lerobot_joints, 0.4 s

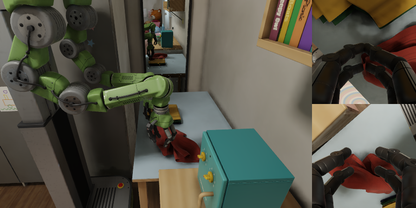R joints -2 -33 75 59 138 124 -5, 440 -176 923, 2 3 -100, -81 59 0, 37, tips 18 -27 146, 18 26 146, -18 26 146, -18 -26 146. L joints -13 -31 54 68 141 109 -58, 402 142 829, 4 6 -100, 82 -58 0, 0, tips 19 4 147, 18 -5 147, -18 -6 143, -18 9 146. Torso joints 808. Base. Camera 401 -803 1444, 2 88 -48, 100 -4 -2
{"right_j1.pos": -2.5, "right_j2.pos": -32.8, "right_j3.pos": 74.5, "right_j4.pos": 59.3, "right_j5.pos": 138.0, "right_j6.pos": 124.3, "right_j7.pos": -4.6, "right_grip.pos": 29, "right_thumb_x.pos": 18.4, "right_thumb_y.pos": -27.1, "right_thumb_z.pos": 146.3, "right_index_x.pos": 18.4, "right_index_y.pos": 26.0, "right_index_z.pos": 146.3, "right_middle_x.pos": -18.4, "right_middle_y.pos": 26.0, "right_middle_z.pos": 146.3, "right_ring_x.pos": -18.4, "right_ring_y.pos": -26.0, "right_ring_z.pos": 146.3, "left_j1.pos": -12.6, "left_j2.pos": -30.8, "left_j3.pos": 54.0, "left_j4.pos": 68.1, "left_j5.pos": 141.3, "left_j6.pos": 109.0, "left_j7.pos": -57.7, "left_grip.pos": 0, "left_thumb_x.pos": 18.6, "left_thumb_y.pos": 4.2, "left_thumb_z.pos": 146.8, "left_index_x.pos": 18.4, "left_index_y.pos": -4.5, "left_index_z.pos": 147.4, "left_middle_x.pos": -18.4, "left_middle_y.pos": -6.5, "left_middle_z.pos": 143.5, "left_ring_x.pos": -18.4, "left_ring_y.pos": 9.2, "left_ring_z.pos": 145.6, "t1.pos": 808.4, "forward.pos": 0.0, "left.pos": 0.0, "turn_left.pos": 0.0}

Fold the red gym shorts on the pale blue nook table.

{"right_j1.pos": -10.6, "right_j2.pos": -21.3, "right_j3.pos": 64.9, "right_j4.pos": 56.0, "right_j5.pos": 143.1, "right_j6.pos": 118.2, "right_j7.pos": 9.9, "right_grip.pos": 28, "right_thumb_x.pos": 18.4, "right_thumb_y.pos": -25.8, "right_thumb_z.pos": 147.4, "right_index_x.pos": 18.4, "right_index_y.pos": 26.4, "right_index_z.pos": 146.3, "right_middle_x.pos": -18.4, "right_middle_y.pos": 26.4, "right_middle_z.pos": 146.3, "right_ring_x.pos": -18.4, "right_ring_y.pos": -26.4, "right_ring_z.pos": 146.3, "left_j1.pos": -12.6, "left_j2.pos": -30.9, "left_j3.pos": 54.0, "left_j4.pos": 68.1, "left_j5.pos": 141.3, "left_j6.pos": 109.0, "left_j7.pos": -57.6, "left_grip.pos": 0, "left_thumb_x.pos": 18.5, "left_thumb_y.pos": -29.9, "left_thumb_z.pos": 121.2, "left_index_x.pos": 18.4, "left_index_y.pos": 42.8, "left_index_z.pos": 106.2, "left_middle_x.pos": -18.4, "left_middle_y.pos": 31.9, "left_middle_z.pos": 113.7, "left_ring_x.pos": -18.4, "left_ring_y.pos": -33.6, "left_ring_z.pos": 111.7, "t1.pos": 808.4, "forward.pos": 0.1, "left.pos": 0.1, "turn_left.pos": 0.0}
